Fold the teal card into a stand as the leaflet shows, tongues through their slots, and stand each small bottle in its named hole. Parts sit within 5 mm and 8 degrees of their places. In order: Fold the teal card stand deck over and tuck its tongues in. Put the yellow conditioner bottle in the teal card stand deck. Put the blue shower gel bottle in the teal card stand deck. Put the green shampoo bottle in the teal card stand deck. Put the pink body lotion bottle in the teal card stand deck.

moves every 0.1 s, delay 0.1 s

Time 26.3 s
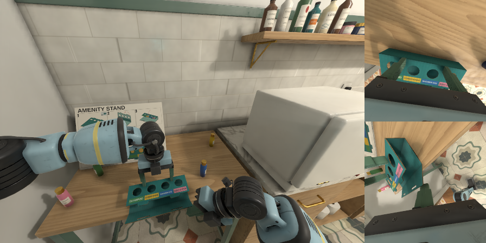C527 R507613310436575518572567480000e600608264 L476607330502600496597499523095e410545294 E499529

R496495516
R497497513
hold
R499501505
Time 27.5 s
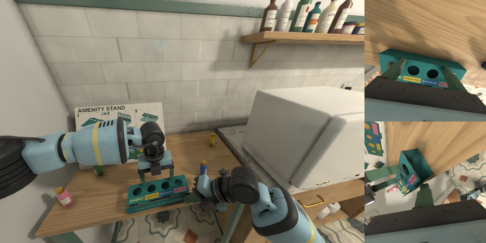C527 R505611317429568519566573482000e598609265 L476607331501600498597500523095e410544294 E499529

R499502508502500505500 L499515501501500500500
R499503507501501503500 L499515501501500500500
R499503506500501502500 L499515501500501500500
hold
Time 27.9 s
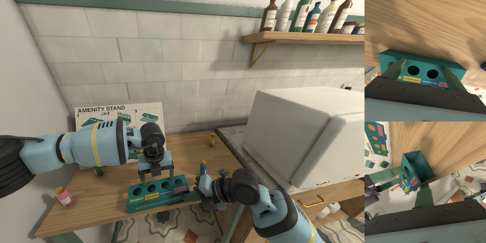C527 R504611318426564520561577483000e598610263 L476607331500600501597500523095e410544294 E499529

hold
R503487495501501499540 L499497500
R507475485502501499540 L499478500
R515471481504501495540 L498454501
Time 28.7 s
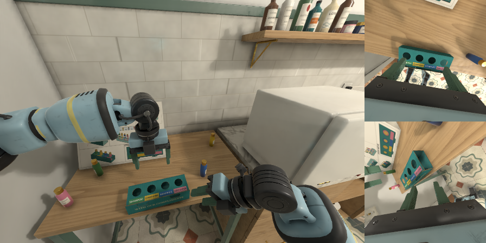C527 R518595311442574533576564491042e608599268 L473576330501600501597499522095e408528290 E499529

R536486529512503475500 L488441500
R533487543511503475500 L485440500
R530490553510503475500 L482442500e500464486
R524493558508502478500 L479448500e498466484
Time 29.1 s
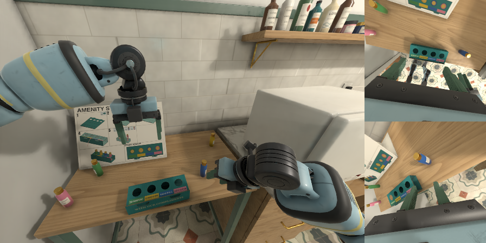C527 R533590329473583549594533495042e608586279 L467550330501600500598499522095e408515286 E499529

R519496559506501482500 L477455499e497476487
R515499560504501485500 L477469499
R512499562504501488500 L479479500
R509501562503501490500 L487491500
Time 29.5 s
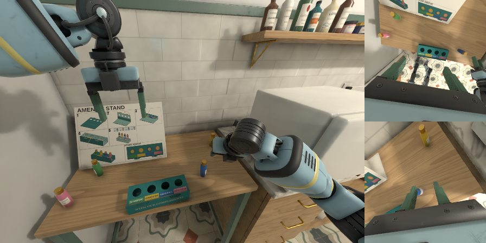C527 R540588355494583555599511495042e601577288 L457534329501600500597499522095e405508281 E499529

R507502562503501491500 L496498500
R506503562502500493500e473482518
R505504561502500496500e471481517
R503504556501500498500
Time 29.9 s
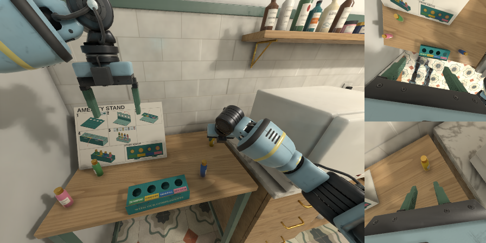C527 R543588382503582557600500494042e589569296 L456533329501600500597499522095e405508280 E499529

R501504550
R500503540
R499503529
R499502516
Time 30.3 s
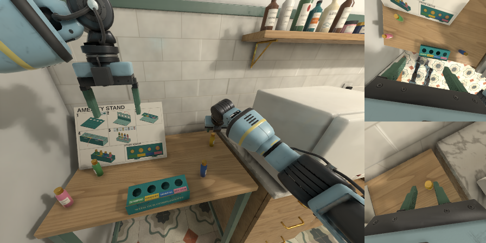C527 R544589400503583556600500494042e575561301 L456534329501600500597499522095e405508280 E499529

hold
R499502500501500500500
hold
hold
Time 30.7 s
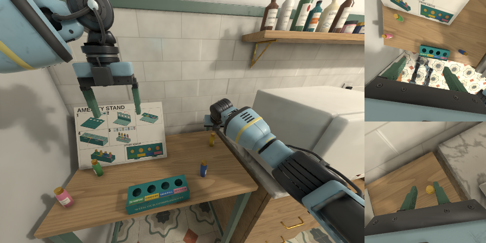C527 R544590401504582557600500494042e574561301 L456534329501600500597499522095e405508281 E499529

hold
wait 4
R505510501
R509520501
R507526500
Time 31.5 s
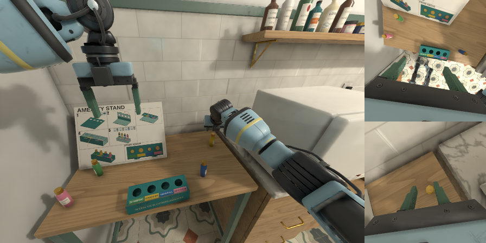C527 R545593401504582557600500494042e575563301 L456534329501600500597499522095e405508281 E499529

R502526500
R500523500 L500500499
R499517500
R499509499
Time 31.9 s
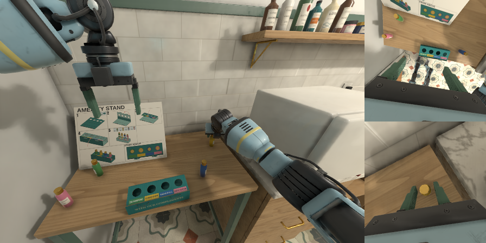C527 R546603401504582557600500494042e575568299 L456534329501600500597499522095e405508280 E499529

hold
hold
hold
R500500500500500500480
hold
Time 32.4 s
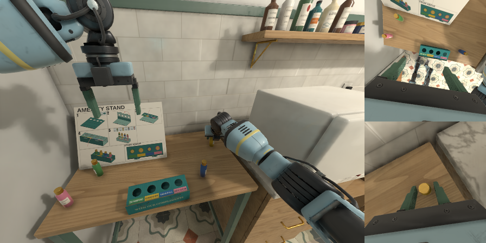C527 R546605401504582557600500494042e575568299 L456534329501600500597499522095e405508280 E499529

hold
hold
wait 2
R500490500500499500494
R499470499
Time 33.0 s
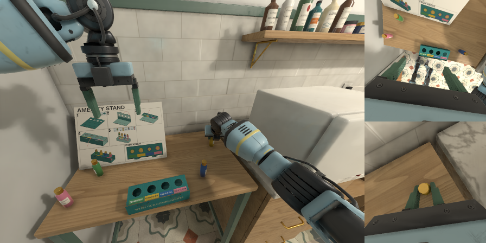C527 R546604401503582557600500494027e575568299 L456534329501600500597499522095e405508280 E499529

R492458493500498501500e508482503
R483460483500496500500
R474472473500495500500
R464485464500494500500
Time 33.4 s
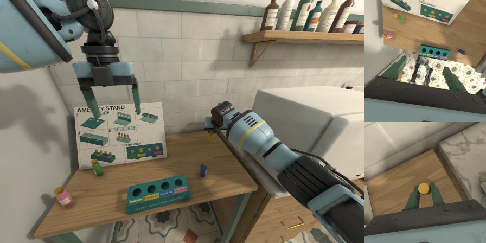C527 R541588396501582558600500499027e579563300 L456534329501600500597499522095e405508280 E499529

R458495458499493500500
R455500455499493500500
R455501454500493501500
R455501454500493501500e493509499
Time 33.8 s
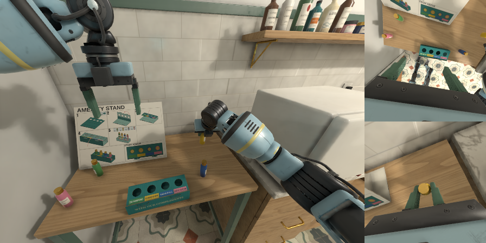C527 R523585377495582558600500509027e580569298 L456534329501600500597499522095e405508280 E499529

R455501455499493500500
R454500455499493500500
R454501455499493500500
R456500455500493500500
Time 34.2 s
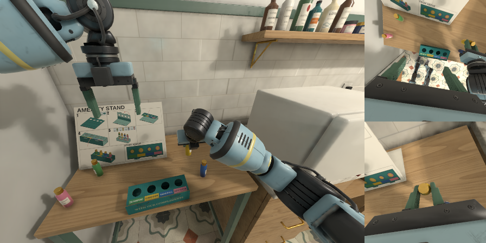C527 R503585358489582557598500520027e573572298 L456534329501600500597499522095e405508280 E499529

R456500455500493501500e476504500
R456500455499493501500e473502500
R458501457499494500500e470502499
R461503461500494500500e471503498
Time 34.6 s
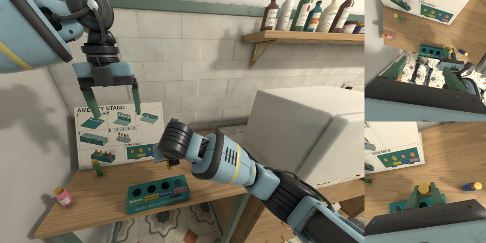C527 R484586338483582555595500530027e561574298 L456534329501600500597499522095e405508281 E499529

R468504467500495500500
R476506475500496500500
R485505484500497500500
R493503493
